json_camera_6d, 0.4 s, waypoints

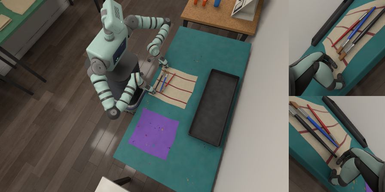R 50 -27 1241, 11 41 91, 89 37 -27, 9, tips 15 24 91, 15 54 91, 5 37 63. L 163 -243 1326, 11 41 91, -89 -37 27, 10, tips 15 -23 90, 15 -54 91, 6 -37 62. Base. Camera 1117, -10 -41 -91
{"right": {"position": [0.050, -0.027, 1.241], "rotation": [0.448, -0.832, 0.327, 0.888, 0.371, -0.272], "gripper": 0.009, "thumb": [0.015, 0.024, 0.091], "index": [0.015, 0.054, 0.091], "middle": [0.005, 0.037, 0.063]}, "left": {"position": [0.163, -0.243, 1.326], "rotation": [-0.451, 0.831, -0.325, -0.886, -0.373, 0.274], "gripper": 0.010, "thumb": [0.015, -0.023, 0.090], "index": [0.015, -0.054, 0.091], "middle": [0.006, -0.037, 0.062]}, "base": [0.000, 0.000, 0.000]}

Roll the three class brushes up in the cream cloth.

{"right": {"position": [0.050, -0.027, 1.242], "rotation": [0.448, -0.832, 0.327, 0.888, 0.372, -0.270], "gripper": 0.001, "thumb": [0.015, 0.027, 0.090], "index": [0.015, 0.046, 0.091], "middle": [0.006, 0.037, 0.062]}, "left": {"position": [0.163, -0.243, 1.327], "rotation": [-0.451, 0.831, -0.325, -0.886, -0.374, 0.272], "gripper": 0.003, "thumb": [0.015, -0.027, 0.090], "index": [0.015, -0.048, 0.092], "middle": [0.006, -0.037, 0.062]}, "base": [0.000, 0.000, 0.000]}
